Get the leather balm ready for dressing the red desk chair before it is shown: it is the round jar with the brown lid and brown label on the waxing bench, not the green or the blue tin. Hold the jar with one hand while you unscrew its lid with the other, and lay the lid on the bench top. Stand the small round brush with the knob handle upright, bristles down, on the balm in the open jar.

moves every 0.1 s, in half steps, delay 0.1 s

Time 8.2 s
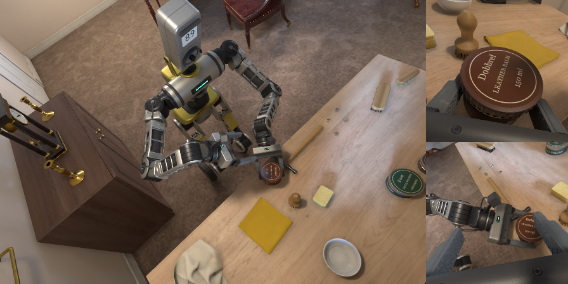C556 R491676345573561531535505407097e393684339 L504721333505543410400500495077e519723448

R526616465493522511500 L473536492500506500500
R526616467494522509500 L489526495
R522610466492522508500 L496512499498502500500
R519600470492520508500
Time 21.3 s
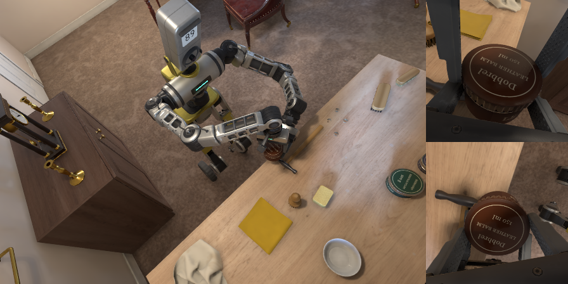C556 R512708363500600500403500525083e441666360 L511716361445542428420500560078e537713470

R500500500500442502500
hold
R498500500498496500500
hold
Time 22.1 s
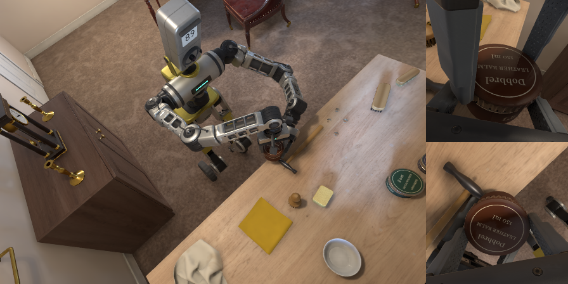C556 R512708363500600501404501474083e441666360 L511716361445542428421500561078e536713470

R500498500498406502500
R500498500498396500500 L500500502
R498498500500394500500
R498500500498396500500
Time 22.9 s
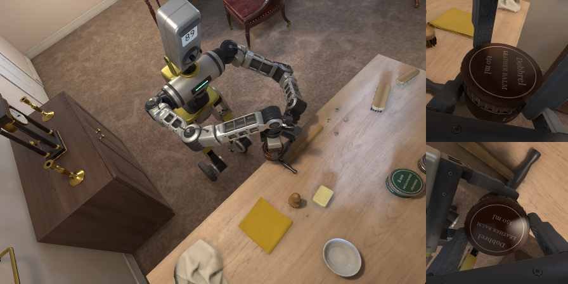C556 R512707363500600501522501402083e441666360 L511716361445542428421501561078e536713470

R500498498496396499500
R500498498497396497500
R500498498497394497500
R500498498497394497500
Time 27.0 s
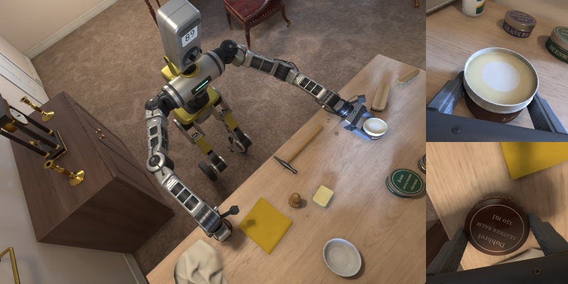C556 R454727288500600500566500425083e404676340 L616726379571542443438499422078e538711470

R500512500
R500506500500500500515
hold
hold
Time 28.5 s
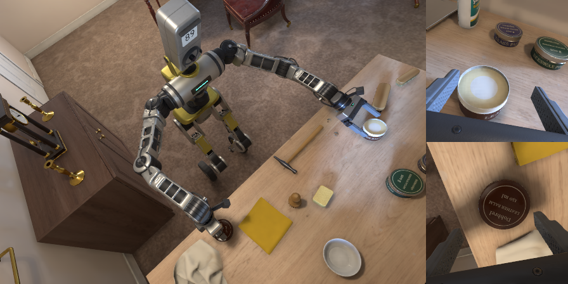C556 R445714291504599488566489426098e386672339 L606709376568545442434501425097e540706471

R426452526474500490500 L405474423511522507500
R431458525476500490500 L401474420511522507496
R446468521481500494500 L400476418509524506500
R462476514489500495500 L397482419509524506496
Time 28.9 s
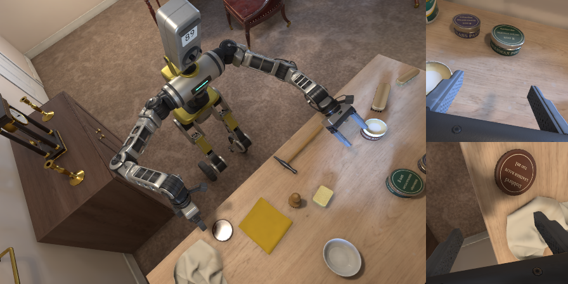C556 R432706296510595471565472429098e367672342 L587704362557552436424503435089e539703463

R482488506494500499500 L397486419509524506500
R494496501 L395488419509524506496
L395492419509526506500
R500500500 L395496421509526506496
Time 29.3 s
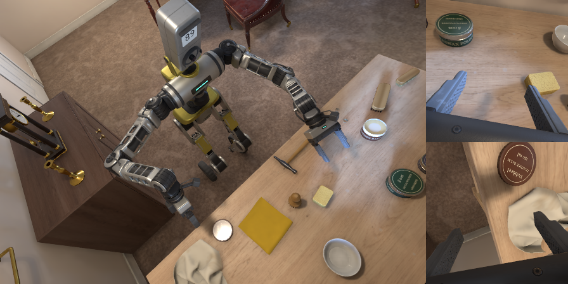C556 R429703297511594467564468430098e360672345 L562701342540559430412503453081e532698446

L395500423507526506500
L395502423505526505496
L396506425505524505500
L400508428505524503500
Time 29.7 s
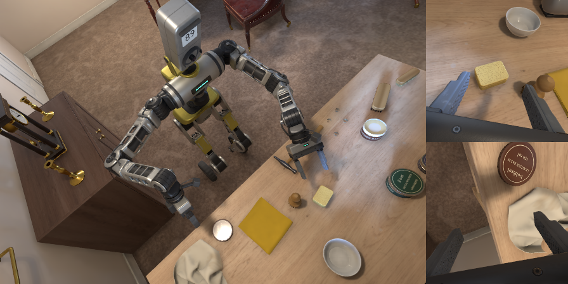C556 R429703297511594467564468430098e360672345 L539702325524564427405501470073e522692432

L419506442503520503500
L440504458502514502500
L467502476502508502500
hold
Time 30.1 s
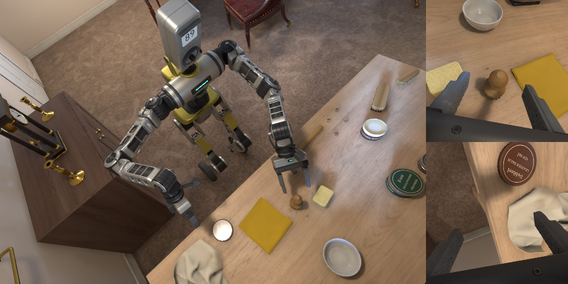C556 R429703297511594468564469430098e360672345 L525703315514566427402500481073e514688424

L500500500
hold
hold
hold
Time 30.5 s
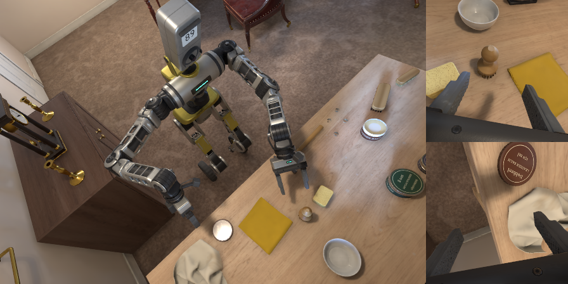C556 R429703297511594468564469430098e360672345 L525703315514566426402500481073e514688424

R500504500 L502504500
R500514500e500516500 L500514500e500518500
R500532500e500534500 L500530500e500534500
R500544500e500548500 L500544500e500546500
R500548500e500548500 L500550500e500550500
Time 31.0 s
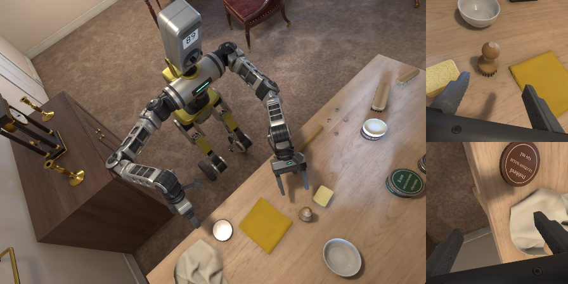C556 R429708297511594468564469430098e360678345 L525708315514566426402500481073e514694424

R500550500e500548500 L500550500e500550500
R500542500e500544500 L500540500e500542500
R500526500e500528500 L500524500e500528500
hold
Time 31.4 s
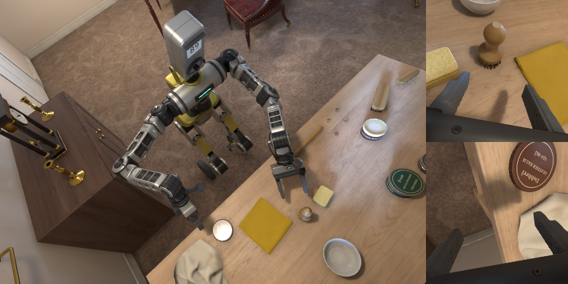C556 R429718297511594468564469430098e360687345 L526718315514566426402500481073e514703424

hold
hold
hold
hold
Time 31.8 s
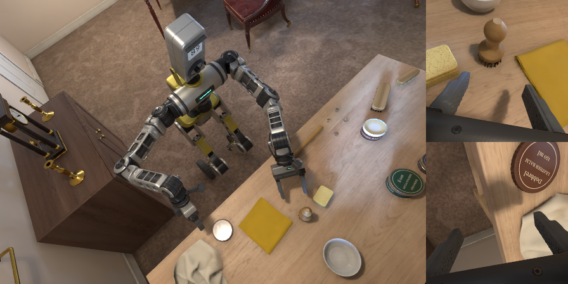C556 R429718297511594468564469430098e360687345 L526718315514566426402500481073e513703424

L503498495492500498500
L507492487484498496497
L512486482477496495500
L513482478471496493500
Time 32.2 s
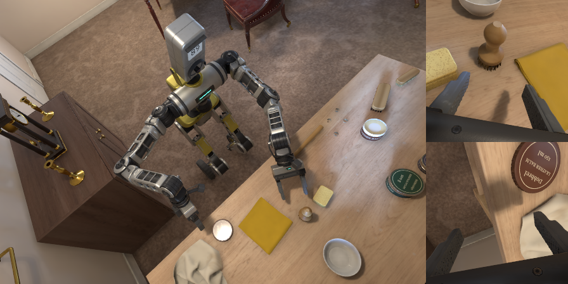C556 R429718297511594468564469430098e360687345 L526716313516560422402500480070e515706425

L516482477467498492500
L516480477465498492500
L515480479464496494500
L513480480466496494500
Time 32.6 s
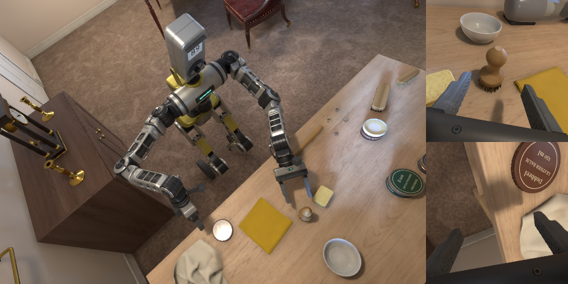C556 R429718297511594468564469430098e360687345 L530712308520538410402500478070e515712428

L510484484473498494500
L507490487482498496500
L503494495490498498500
L500498498
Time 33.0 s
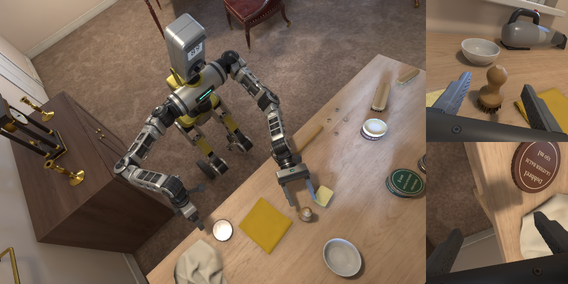C556 R429718297511594468564469430098e360687345 L532709305523521405403500476070e514714427

hold
hold
L503504488500500500495
L505506477500500500491
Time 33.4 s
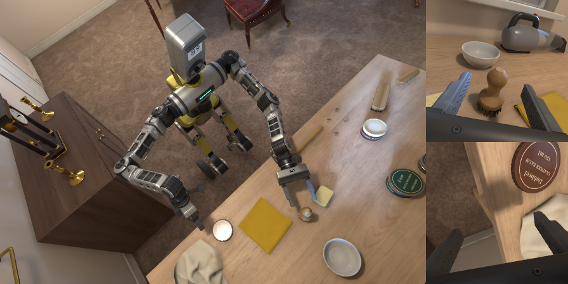C556 R429718297511594468564469430098e360687345 L532709305523520405403500476067e513714427

L507508471
L507508471500500500497
L506510473
L507506479
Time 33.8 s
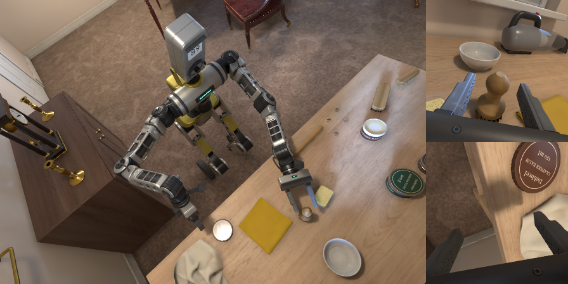C556 R429718297511594468564469430098e360687345 L533711299523520405403500476058e507706421

L507502489
L503502495
hold
hold
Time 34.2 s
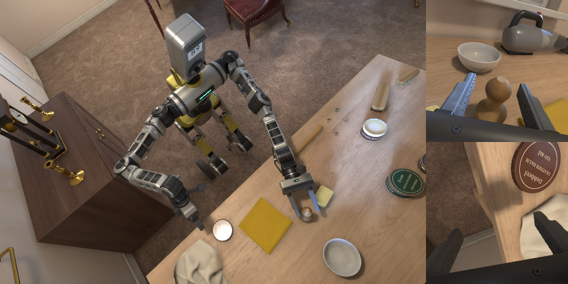C556 R429718297511594468564469430098e360687345 L534712296523520405403500476058e503702418

hold
L500500500500500500460
L500500500500500500460
L500500500500500500460
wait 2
L500500500500500500477
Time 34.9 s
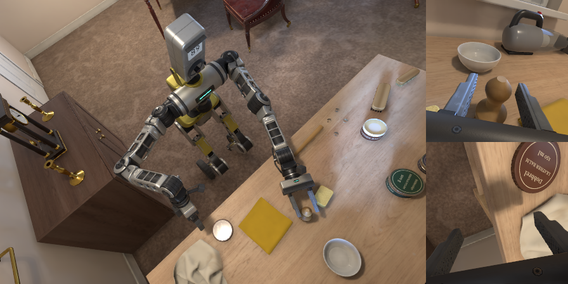C556 R429718297511594468564469430098e360687345 L534712296523520405403500476038e503702418

hold
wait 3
L499480506
L502458517
L518440537500496500500
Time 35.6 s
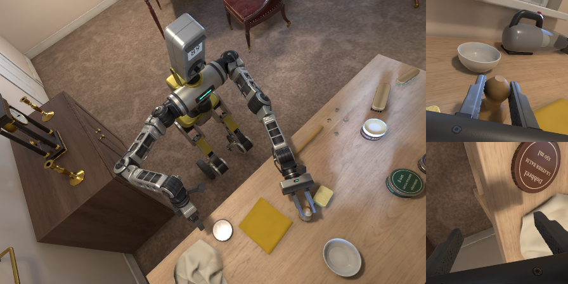C556 R429719297511594468564469430098e360687345 L534709297523520405403500476032e507703420

L537436556500494500500
L553442572500492500500
L568458581500488500500
L577474585500486500500
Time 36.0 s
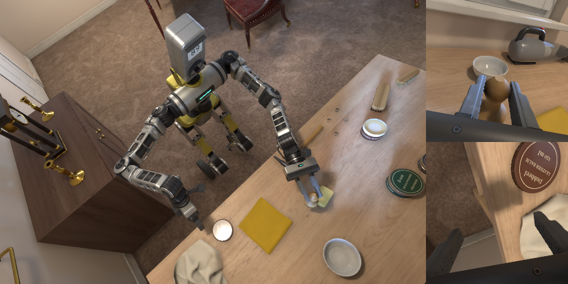C556 R429718297511594468564469430098e360687345 L541698308528521406404500472032e518707428

L580488588500486500500
L585494587500488500500
L587496586500486500500
L588498584500486500500
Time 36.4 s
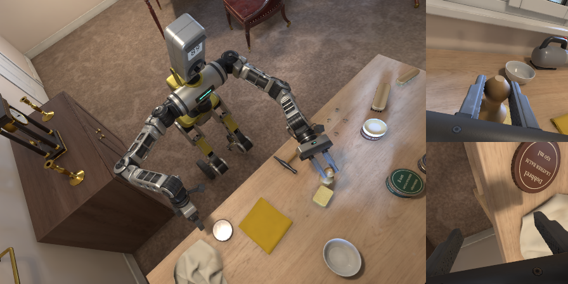C556 R429718297511594468564469430098e360687345 L558694327537521409407500462032e530712442

L588498584500486500500
L590500582500486500500
L590500580500484500500
L591504578500484500500
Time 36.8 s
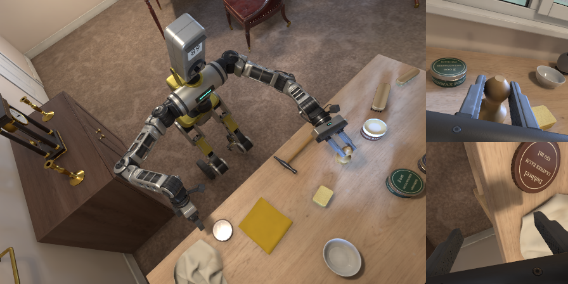C556 R429718297511594468564469430098e360687345 L580694347548521415413500451032e539714458

L593504579500486500500e522492558
L592506581500486500500
L590504580500484500500
L584508572500484500500
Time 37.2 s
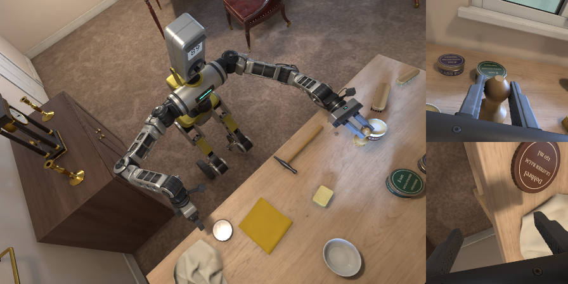C556 R429718297511594468564469430098e360687345 L599695364557521420419500442032e543713470

L578506565500486500500
L559506548500490500500
L540502534500494500500
L519500517
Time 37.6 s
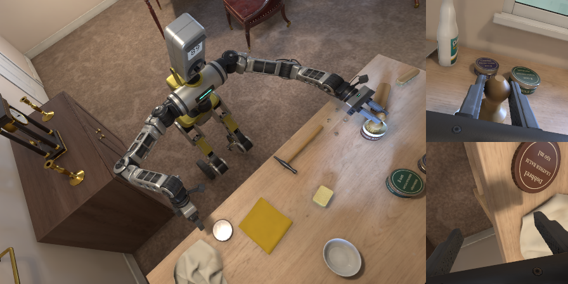C556 R429718297511594468564469430098e360687345 L614696377564521426424500435032e544712475

hold
L500500500
hold
L500502500
L502514502
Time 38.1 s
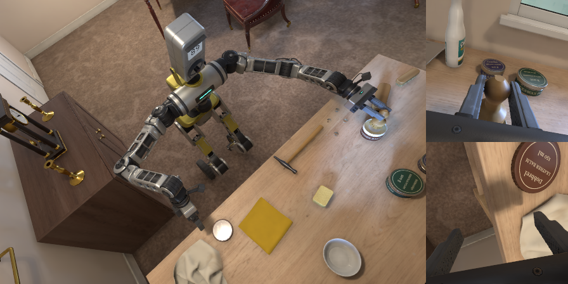C556 R429718297511594468564469430098e360687345 L616696378564521426424500434032e544712475

L503526503
L503524503
L500516500
L500510500
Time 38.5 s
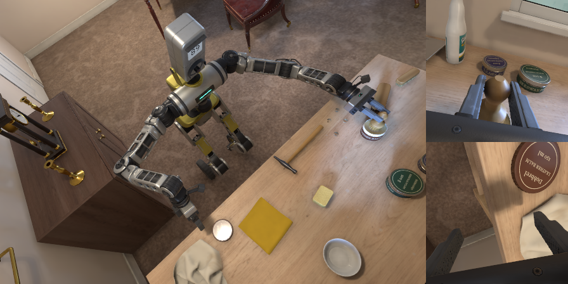C556 R429718297511594468564469430098e360687345 L616701379564521426424500434032e544714476

L500504500500500500530
L500504500
hold
hold
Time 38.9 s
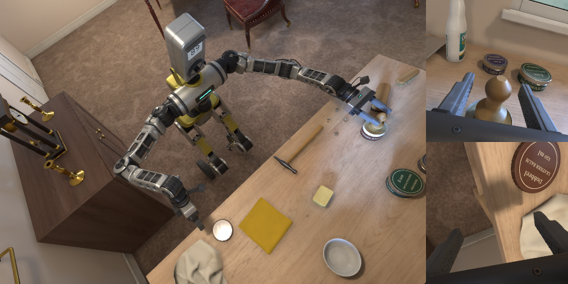C556 R429718297511594468564469430098e360687345 L616702379564521426425500434062e544714476

hold
hold
L484490517
L469478536502500502503
L455464553508500508500
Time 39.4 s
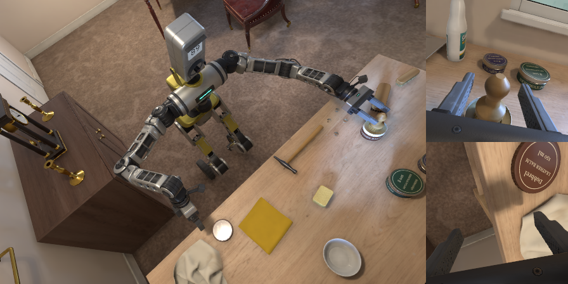C556 R429718297511594468564469430098e360687345 L613700382564522426425500434065e544715481

L445456563517500514500
L444452565522500519500
L450454558524500522500
L462464543519500517500
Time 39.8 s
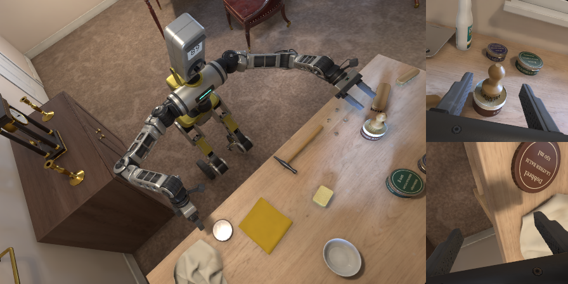C556 R429718297511594468564469430098e360687345 L602690395561539431425500434065e546707490

L473476529514502511500
L488490516
L497496505
hold
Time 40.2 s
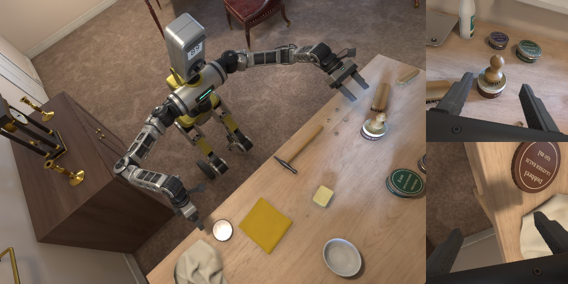C556 R429718297511594468564469430098e360687345 L598687399558546433424500435065e547704491

hold
hold
hold
hold
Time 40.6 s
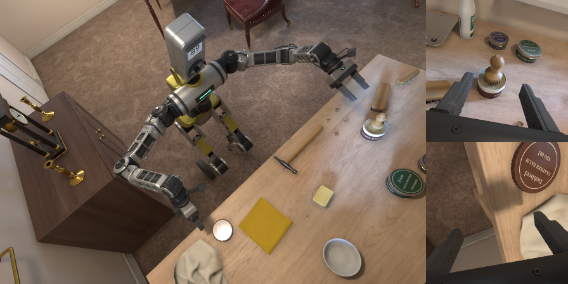C556 R429718297511594468564469430098e360687345 L598687399558547433424500435065e547704491

hold
hold
hold
hold
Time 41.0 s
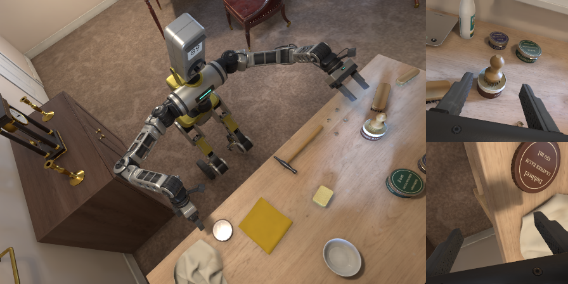C556 R429718297511594468564469430098e360687345 L598687399558546433424500435065e547704491

done
